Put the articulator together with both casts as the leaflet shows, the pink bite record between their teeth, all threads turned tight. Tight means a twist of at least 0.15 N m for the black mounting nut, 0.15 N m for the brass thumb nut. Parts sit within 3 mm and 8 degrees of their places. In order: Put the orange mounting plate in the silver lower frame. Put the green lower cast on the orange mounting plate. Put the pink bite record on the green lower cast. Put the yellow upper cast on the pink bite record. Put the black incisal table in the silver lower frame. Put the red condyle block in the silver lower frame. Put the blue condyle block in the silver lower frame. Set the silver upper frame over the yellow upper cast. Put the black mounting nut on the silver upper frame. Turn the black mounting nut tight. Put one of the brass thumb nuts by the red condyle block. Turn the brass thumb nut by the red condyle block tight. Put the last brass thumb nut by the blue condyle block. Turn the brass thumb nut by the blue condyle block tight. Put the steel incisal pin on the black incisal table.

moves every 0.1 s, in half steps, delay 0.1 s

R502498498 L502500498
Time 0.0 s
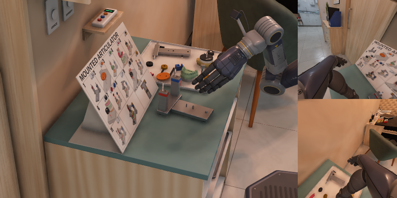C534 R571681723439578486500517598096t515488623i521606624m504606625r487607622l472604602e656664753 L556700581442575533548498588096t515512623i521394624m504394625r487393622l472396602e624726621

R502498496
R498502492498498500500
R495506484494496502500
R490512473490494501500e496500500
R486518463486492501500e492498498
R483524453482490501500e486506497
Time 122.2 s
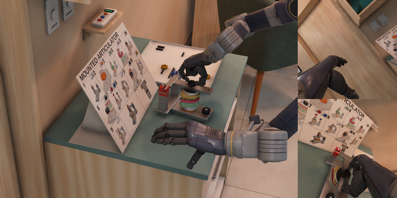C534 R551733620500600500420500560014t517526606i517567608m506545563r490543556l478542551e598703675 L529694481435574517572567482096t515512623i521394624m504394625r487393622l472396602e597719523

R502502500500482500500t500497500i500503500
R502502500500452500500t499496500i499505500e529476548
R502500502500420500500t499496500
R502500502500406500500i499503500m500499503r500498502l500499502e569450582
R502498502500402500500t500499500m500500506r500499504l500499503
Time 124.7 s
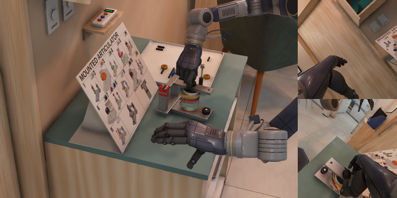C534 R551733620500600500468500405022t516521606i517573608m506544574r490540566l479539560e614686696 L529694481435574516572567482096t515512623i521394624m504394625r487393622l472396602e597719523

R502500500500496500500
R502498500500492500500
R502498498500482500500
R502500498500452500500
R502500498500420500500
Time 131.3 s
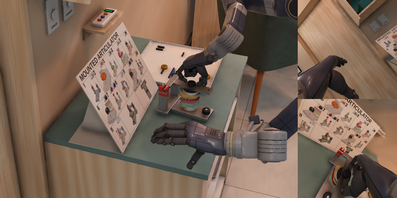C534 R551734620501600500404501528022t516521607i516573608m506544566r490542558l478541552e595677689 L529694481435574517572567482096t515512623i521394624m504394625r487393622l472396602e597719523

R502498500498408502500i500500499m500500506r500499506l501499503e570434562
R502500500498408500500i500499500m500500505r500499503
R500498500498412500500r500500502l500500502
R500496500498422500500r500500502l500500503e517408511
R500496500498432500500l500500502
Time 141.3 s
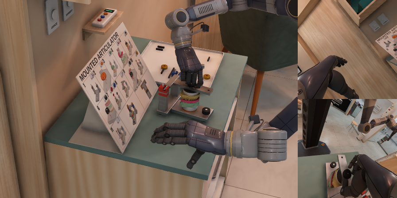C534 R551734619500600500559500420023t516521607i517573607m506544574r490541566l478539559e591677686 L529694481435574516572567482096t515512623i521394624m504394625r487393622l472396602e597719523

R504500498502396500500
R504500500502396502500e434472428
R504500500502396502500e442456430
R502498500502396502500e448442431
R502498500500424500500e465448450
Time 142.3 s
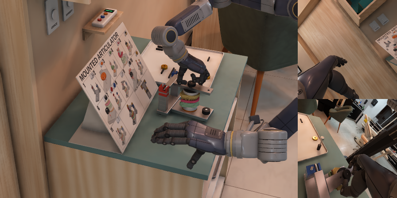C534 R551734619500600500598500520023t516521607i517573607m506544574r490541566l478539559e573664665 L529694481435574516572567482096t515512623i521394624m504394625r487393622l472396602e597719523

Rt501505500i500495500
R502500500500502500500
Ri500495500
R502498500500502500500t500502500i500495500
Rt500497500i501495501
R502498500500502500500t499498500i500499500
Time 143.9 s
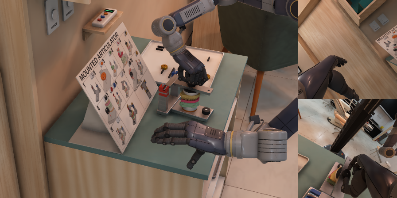C534 R551733619500600501580501440014t517526607i517566607m506544566r491540559l479540553e585667682 L529694481435574517572567482096t515512623i521394624m504394625r487393622l472396602e597719522

R502502502498606500500
R502502502500606500500e578498563
R502502502500606502500m500501498r499501499l500501499
R502502502500604502500e565462544
R502500502498586502500
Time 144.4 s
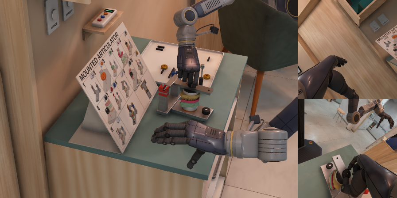C534 R551734619500600501494501400014t517526607i517566607m506545563r490542557l479540552e605664698 L529694481435574517572567482096t515512623i521394624m504394625r487393622l472396602e597719523

R502500502498566500500r500501499l500501499e515432509
R502502502500558500500
R502502500500548502500
R504500500498528502500
hold
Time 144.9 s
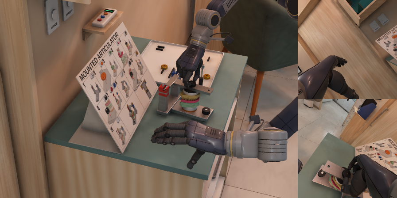C534 R551733620500600500441500419014t517526607i517566608m506545562r490543556l478542551e606647697 L529694481435574517572567482096t515512623i521394624m504394625r487393622l472396602e597719523

hold
hold
R502500500502498500500t500504498i501494498
R502500500500494500500t500501500i500499500
R502502500500490500500t500499500i500501500
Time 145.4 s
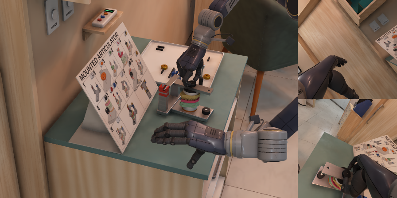C534 R551733620500600500441500419014t517526607i517566608m506545562r490543556l478542551e606647698 L529694481435574516572567482096t515512623i521394624m504394625r487393622l472396602e597719523

R502502500500484500500t500497500i500503500
R502502500502464500500t499496500i499504500
R502500500500440500500t499494500i499505500m500500501r500500501l500500501
R502498498498426500500t499497500i499504500m500499505r500500503l500499503
R502498498500412500500m500498507r500499504l501497504e458558473
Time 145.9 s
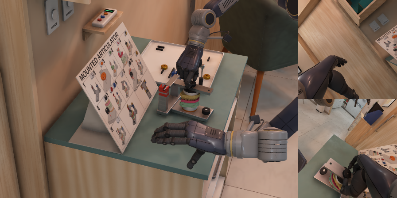C534 R551734620500600500472500404022t517521607i517571608m506545563r490543556l478542551e606663699 L529694481435574516572567482096t515512623i521394624m504394625r487393622l472396602e597719523

R502500498500398500500i500501500m500498508r500498507l500499504e433534456
R502500496500392500500m500500506r500499504l500499502
R502498496500390502500m500500505r500501503l500500502e414506431
R502498498502390500500r500500502
R502498500502392500500r500499503l501500502e421488417
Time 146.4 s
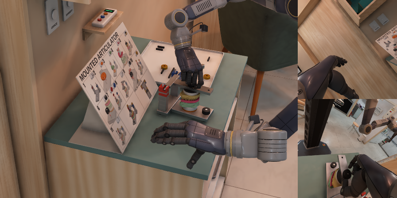C534 R551734619500600499563499422022t516521607i517573608m506543573r490542563l478539556e587668684 L529694481435574516572567482096t515512623i521394624m504394625r487393622l472396602e597719523

R504500500502392500500
R502500500502390502500l500500502e443478420
R502498500502390502500l500500502
R502498502502392502500e464478436
R502500502502392502500
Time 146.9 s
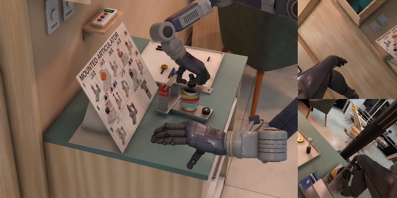C534 R551734619500600499599500513022t516521607i517573608m506543574r490540566l478539559e573663665 L529694481435574516572567482096t515512623i521394624m504394625r487393622l472396602e597719523

R502498502502398502500e479464455
R502498500502436500500
R502498500
hold
hold
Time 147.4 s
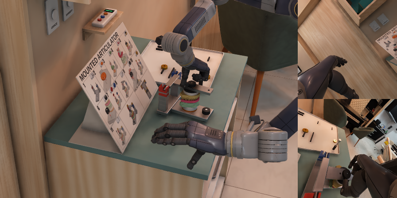C534 R551734619500600500575500566022t516521607i517573608m506543574r490540566l479539559e570658659 L529694481435574517572567482096t515512623i521394624m504394625r487393622l472396602e598719523

hold
hold
Rt501505500i501495500
hold
R502500502500502500500i501495500
Rt500502500i500495500
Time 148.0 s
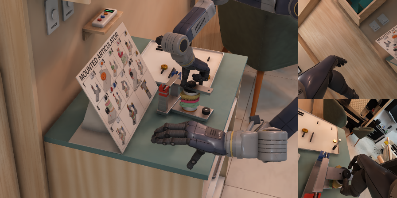C534 R551734619500600500575500566016t517525607i517569608m506543574r490540566l479539559e570658659 L529694481435574517572567482096t515512623i521394624m504394625r487393622l472396602e598719523

R502500500500502500500i500495500
Rt500497500i500499500
R502500500500502500500t500501499i500498499m500500499
Rt501505498i501495497m500500497r500500497l500500498
R502498500500502500500t500507498i501493497l501500497
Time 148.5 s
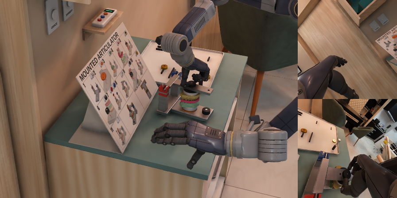C534 R551734619500600500577500564015t517524606i517566608m506543574r490540566l479539559e570659659 L529694481435574517572567482096t515512623i521394624m504394625r487393622l472396602e597719523

R502498500500510502500m500500497r500500497
R502500500500546502500t501507498i502491497m500500497r500500497l501501498e505506514
R500500500498584500500m500500497r500500497l501500498
R500500502498602500500m500500497l500500498e521524545
R500500502500606500500t500507497m500500497r500500497l500500498
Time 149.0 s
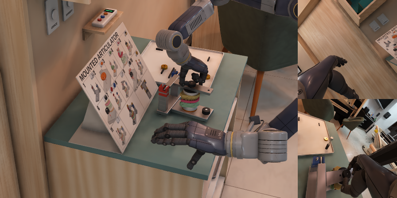C534 R551734619500600500596500526013t517526607i518566608m506543569r490540561l479540555e573662665 L529694481435574517572567482096t515512623i521394624m504394625r487393622l472396602e597719522

R500500502500606500500e534518560
R500500502498606500500i501491496m500500497r500501497l500501498
R500500504498608500500e559512578
R502500504500608500500
R502500502500606500500m500501498r499501499l500501499e572500573
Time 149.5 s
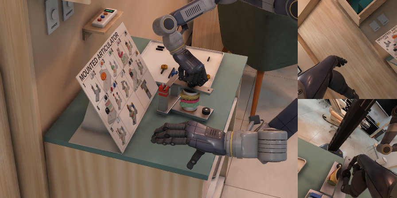C534 R551734619500600500574500433013t517526607i518566608m506543565r491541557l479541552e587665684 L529694481435574516572567482096t515512623i521394624m504394625r487393622l472396602e597719523

R502500502498606502500
R502500502500606502500e578486561
R502500502500604500500m500501499r500501499l500500499e565464546
R504500502498596500500
R504500502500586502500e529430514
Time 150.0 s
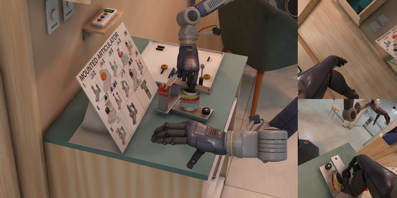C534 R550734619501600500486501401014t517526607i518566608m506545563r490542556l478542551e605658698 L529694481435574517572567482096t515512623i521394624m504394625r487393622l472396602e597719523

R504500500500568502500e499404490
R504500500498536502500
hold
R504500500500500500500
hold
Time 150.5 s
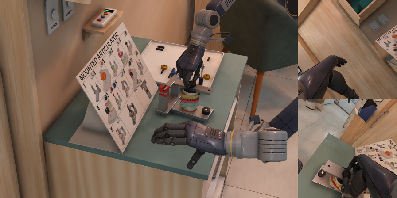C534 R551734620500600499448499414014t517526607i518566608m506545562r490542556l478541551e605646697 L529694481435574517572567482096t515512623i521394624m504394625r487393622l472396602e597719523

R502500500
Rt500504499i500494498
R502500500500498500500t500501500i500499500
R502500500500494500500t500499500i500501500
R502500500500490500500t500497500i500503500
